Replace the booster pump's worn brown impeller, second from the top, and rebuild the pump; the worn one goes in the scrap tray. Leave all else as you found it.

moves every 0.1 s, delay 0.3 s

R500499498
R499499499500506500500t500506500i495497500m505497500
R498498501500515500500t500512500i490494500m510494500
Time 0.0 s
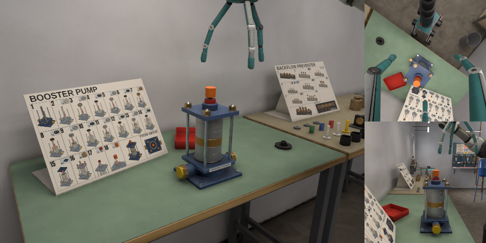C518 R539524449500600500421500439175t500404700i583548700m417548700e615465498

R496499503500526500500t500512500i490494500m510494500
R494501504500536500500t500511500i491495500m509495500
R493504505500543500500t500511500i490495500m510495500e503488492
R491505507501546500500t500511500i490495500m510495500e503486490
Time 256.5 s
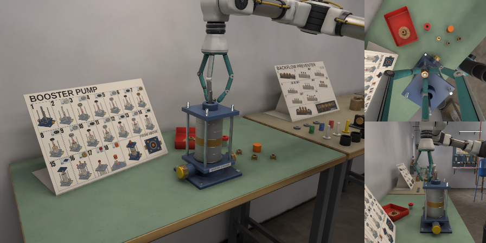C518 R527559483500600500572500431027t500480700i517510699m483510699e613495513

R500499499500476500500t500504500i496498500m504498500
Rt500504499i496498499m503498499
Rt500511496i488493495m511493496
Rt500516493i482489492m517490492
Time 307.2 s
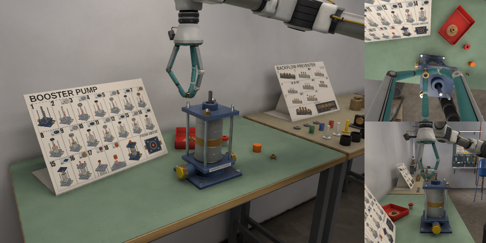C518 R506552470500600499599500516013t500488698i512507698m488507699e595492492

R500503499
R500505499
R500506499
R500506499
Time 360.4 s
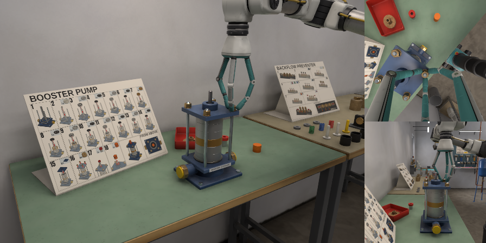C518 R539559463500600500567500426019t500484700i513508700m486508700e616489513

Rt500517494i480488491m520488491
R500498498501502501500
R500498498501515500500
R500498498500531500500
R500499498500549500500e502488497
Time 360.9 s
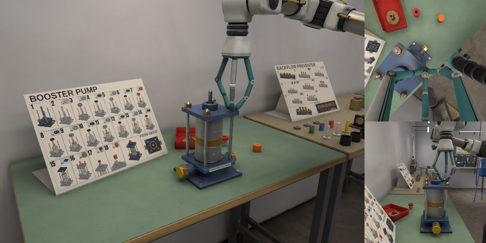C518 R539559463500600500571500430014t500486698i511506698m489507698e616490513

R500499498500560500500
R500498498500567500500
R500498498500569500500e503481494
R500499499500570500500
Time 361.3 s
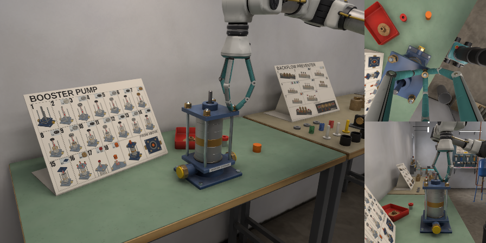C518 R539559463500600500540500409014t500486698i511506698m489507698e616488513

R500498498500570500500
R500499498500570500500e503480492
R500499499500569500500
R500498498500569500500e503477489
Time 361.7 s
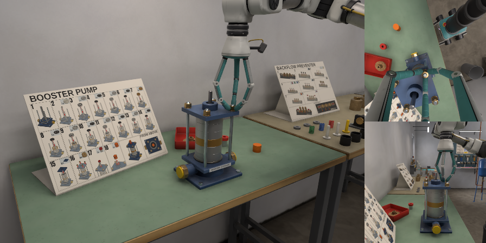C518 R539559462500600500463500407014t500486698i511506698m489507698e617481511

R500499498500570499500
R500499498500570499500e502476486
R501498498500570500500
R501498498500569500500
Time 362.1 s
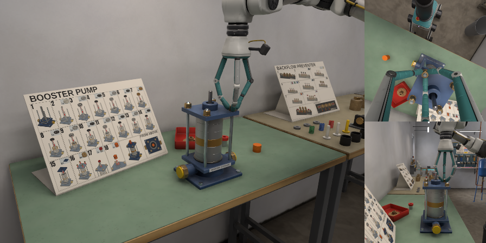C518 R539559463500600500407500463014t500486698i511506698m489507698e618475508

R501499498500567500500e503477484
R500499498500557500500i480488491m519486491
R500498498501545500500
R500498498500535500500
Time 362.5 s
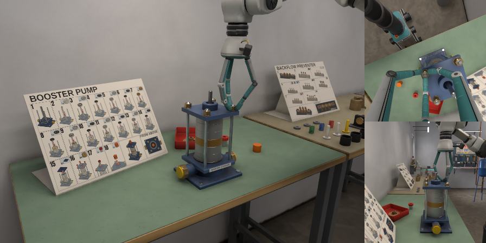C518 R539560463500600500409500542014t500487698i511507698m489508698e619466503

R500498498500531500500
R500498498500529500500e501489490
R500498498500529500500
R500498498500529500500i478489491m517485492
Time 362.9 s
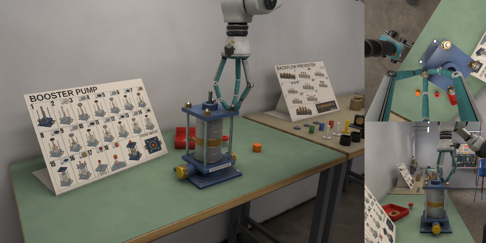C518 R539560463500600500443500582014t500487698i511506698m489507698e619460498

R500498498500530500500
R500499498500530500500
R500499498500528500500i477491491m516483492e500489487
R500498498500523500500
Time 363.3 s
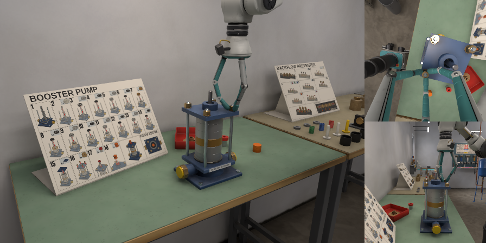C518 R539560463500600500474500597014t500487698i512506699m490508698e620456495

R500498498500517500500
R500498498501512500500
R499499498500510500500t500515495i476493491m515482492
R500499498500498500500
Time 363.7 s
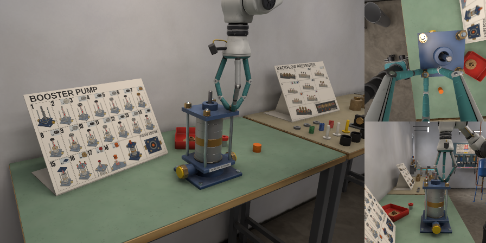C518 R539560463500600499504501600014t500487698i513505699m490508698e620453491

hold
Ri475493490m515481491
hold
hold
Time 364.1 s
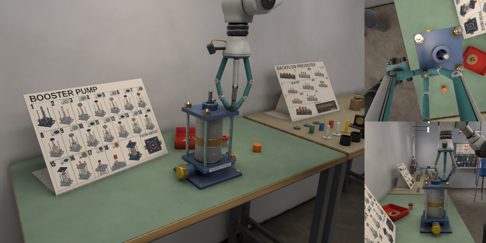C518 R539560463500600500511500599014t500487698i512506699m490508698e620452489

Rt500510497i484495494m510488495
Rt500502499i496499499m502497499
Rt500499500i501500500m499500500
Rt500498500i501501500m499500500
Rt500498500i501501500m498500500
Rt500498500i501501500m498501500
Rt500497500i502502500m497501500
Rt500498500
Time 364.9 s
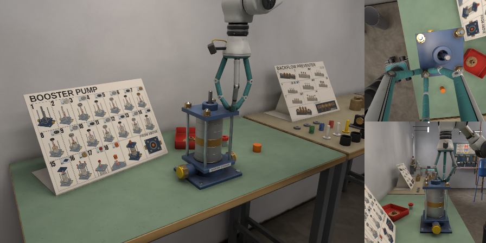C518 R540559462500600499508501600019t500484699i515507699m488509699e620452490

Rt500498500i502502500m497501500
Rt500498500m497500500
R500497499i501501500
R500490499t500498501
R500482499t500495501i504503500m495502501
R500473501501498500500t500491500i508505500m492505500
R500470505501497500500t500492500e508494500
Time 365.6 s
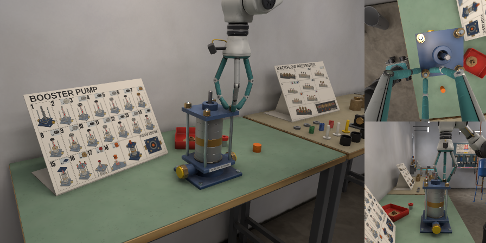C518 R540559462500600499508501600027t500480699i517510699m483510699e620452490

R501472512501495500500e509496504
R501479521500494500500e510500510
R502490532500494499500
R503501543500494499500
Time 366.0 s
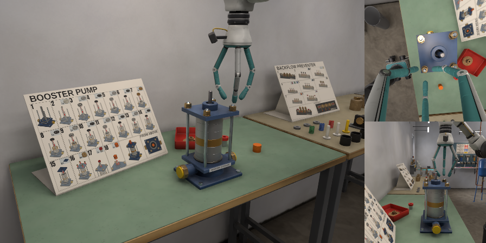C518 R540551464500600500506500600045t500471699i525514699m476515699e622450490

R504512553500494500500
R505521559500493500500
R505529561500493500500e509525530
R504536559501494500500
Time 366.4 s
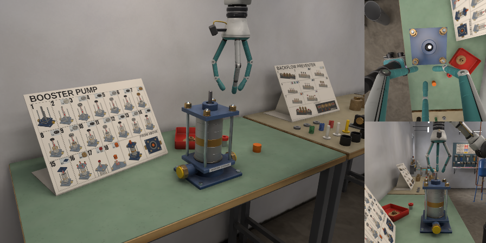C518 R540548475500600500499500600046t500471699i525515699m475515699e626451495

R503541557501494500500
R504545553501494500500
R504549550501493500500e500533524
R503553546501494500500e498534521
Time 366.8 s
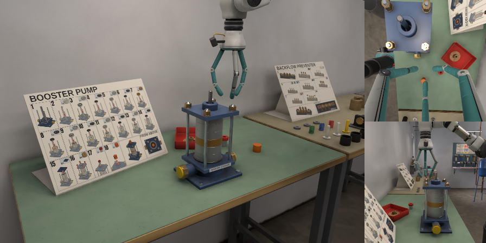C518 R542558496500600499491501600046t500471699i526515699m475515699e630459505

R503556541501494500500e496536519
R502558535501494501500e496538518
R502557527501493501500e494537515
R502552520501494500500e493534511
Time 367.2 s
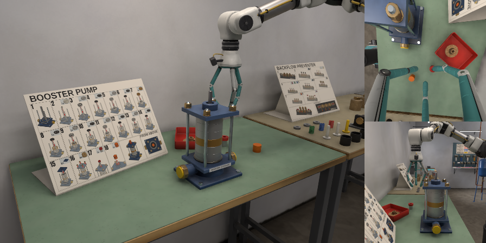C518 R543575513501600500484500599046t500471699i526515699m475515699e630470513

R501544511500494500500e494529508
R500534505e494521504
R500520501e496514503
R500508499501499500500
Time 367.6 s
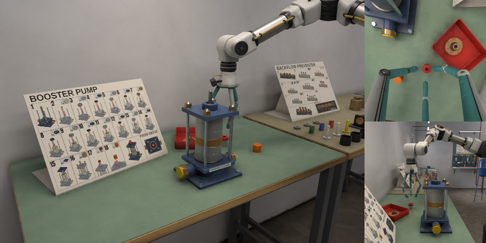C518 R544594523501600500476500597046t500471699i526515699m475515699e628482519

hold
hold
hold
R501505499500500501500
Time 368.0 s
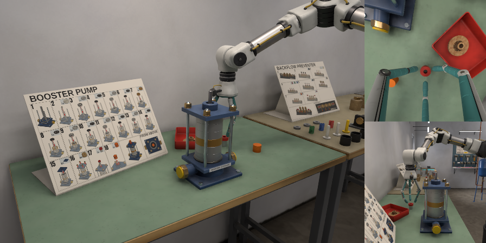C518 R544601524501600500474500596046t500471699i526515699m475515699e626487520

R501511499
R501515499
R500514499
R500509499
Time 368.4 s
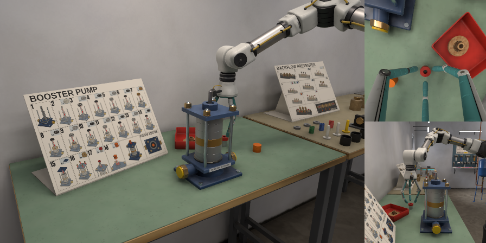C518 R544602524500600500473500596046t500471699i526515699m475515699e626487520

hold
hold
Rt500503500i498499500m501499500
Rt500505500i496498500m503498500
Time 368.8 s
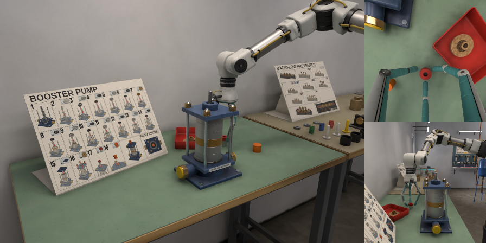C518 R544607524500600500473500596046t500471699i526515699m475515699e626490520

hold
Rt500505500i496498500m503498500
Rt500505500i496497500m503498500
Rt500505500i496497500m503498500
Rt500505500i496497500m503498500
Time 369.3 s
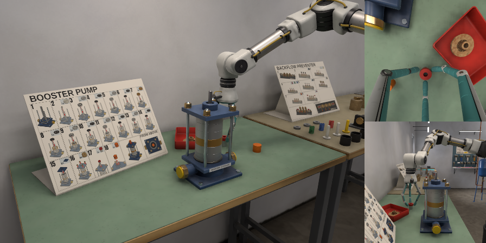C518 R544607524500600500473500596039t500475699i522513699m477514699e626491521

Rt500499500i501500500m503498501
Rt500499500i501500500
Rt500505499i494496498m504497499
Rt500511497i487493496m509494496
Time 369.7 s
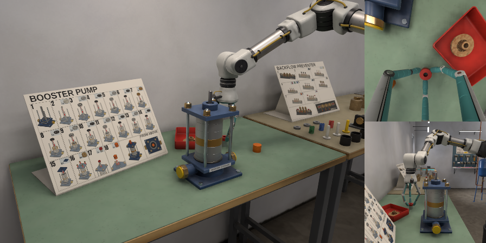C518 R544607524500600500473500596031t500480700i519511700m480512699e626491520

Ri487493496m510494496
hold
Ri489492496
hold
hold
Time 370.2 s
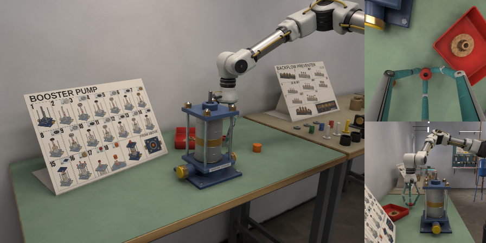C518 R544607524500600500473500596028t500481699i518511699m482511699e626491520

R500492499
R499484499
R499473498e504487498
R499464496e506482497
R498453493e506477495
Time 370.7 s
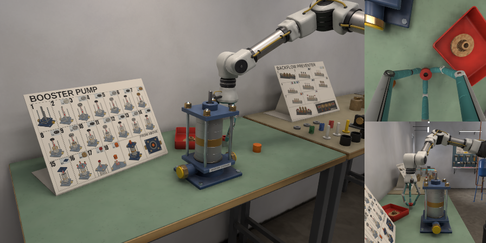C518 R544607524500600500473500596028t500481699i519511699m482511699e626490520

R497446490i488492496m511494496e508475494
R495440485t500510497i486491496m513494496e506472491
R493437480t500512497i484490495m514493495e504471488
R491438474t500512496i484490494m515492495e501471485
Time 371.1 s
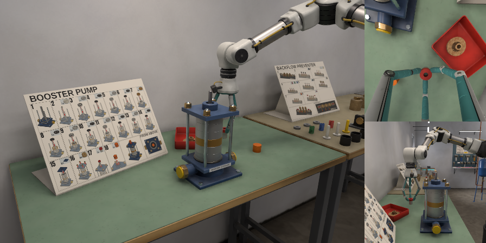C518 R544596524500600500473500596028t500481699i519511699m482511699e628484520

R490439469i483490494e497473483
R488442465e495475482
R487444462e494476480
R485447459e490478478
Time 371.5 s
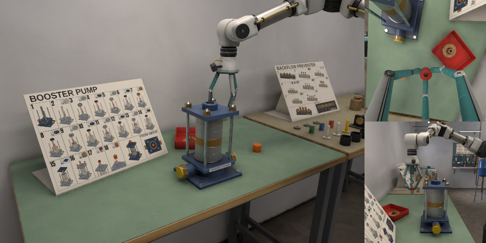C518 R542576518499600500473500596028t500482699i519511700m482511699e630474516

R484450456e488480476
R483453452e485482474
R483456450e484483473
R482459448e482485471
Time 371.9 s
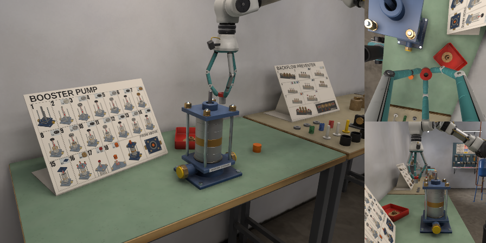C518 R538557506499600500474500596028t500482699i518511700m482511699e628465509

R481463447e480487470
R481470447e480490470
R482476451
R485485456
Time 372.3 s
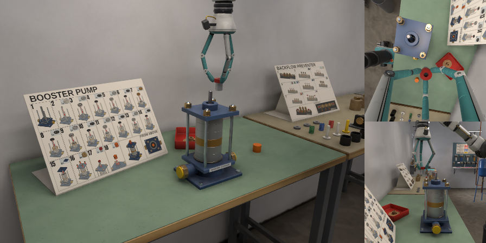C518 R532542490500600500474500596028t500482699i518511700m482511699e623458499

R488493464
R491502473
R493509480
R496509488
